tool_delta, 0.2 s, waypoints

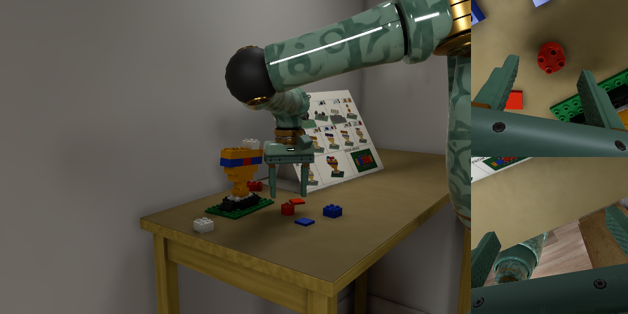R 535 -54 1380, 0 100 0, 81 0 58, 110. L 120 281 981, -1 100 0, -100 -1 -7, 62. Base. Camera 1134, 0 19 98, 100 2 0

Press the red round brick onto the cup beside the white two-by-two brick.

R500500500 L500500500 B500500500
